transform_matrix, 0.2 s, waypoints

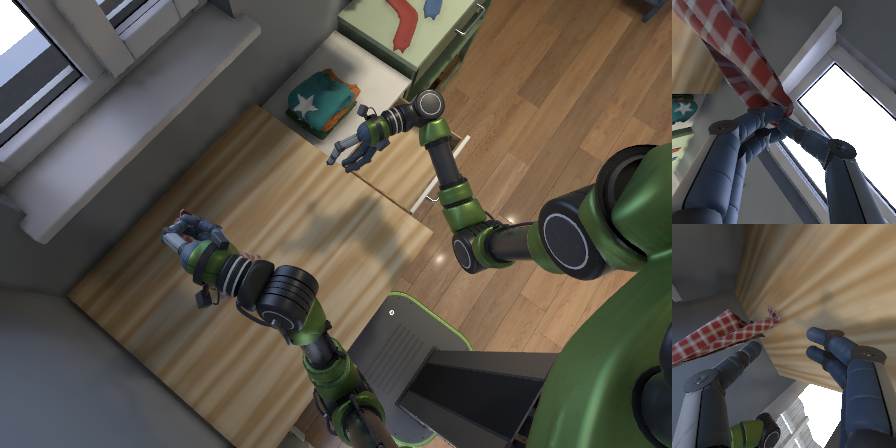R 522 -237 982, 30 70 -64, -38 -53 -76, 49, tips 0 -34 145, 12 33 147, -12 32 147. L 593 123 1240, 86 -12 -50, 48 56 68, 0, tips 0 2 140, 12 -9 145, -12 -2 143. Base. Camera 285 133 1918, 15 -24 -96, -79 -61 3
right matrix: 0.875 -0.380 0.300 0.522 -0.472 -0.531 0.704 -0.237 -0.108 -0.758 -0.644 0.982; gripper: 0.049; thumb: 0.000 -0.034 0.145; index: 0.012 0.033 0.147; middle: -0.012 0.032 0.147
left matrix: -0.199 0.478 0.856 0.593 0.819 0.560 -0.122 0.123 -0.537 0.677 -0.503 1.240; gripper: 0.000; thumb: 0.000 0.002 0.140; index: 0.012 -0.009 0.145; middle: -0.012 -0.002 0.143
base: 0.000 0.000 0.000

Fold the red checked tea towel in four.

right matrix: 0.912 -0.247 0.327 0.513 -0.410 -0.556 0.723 -0.223 0.004 -0.794 -0.608 0.981; middle: -0.012 0.033 0.147
left matrix: -0.213 0.454 0.865 0.594 0.786 0.606 -0.124 0.123 -0.581 0.654 -0.485 1.247; thumb: 0.000 -0.012 0.132; index: 0.012 0.008 0.137; middle: -0.012 0.007 0.138
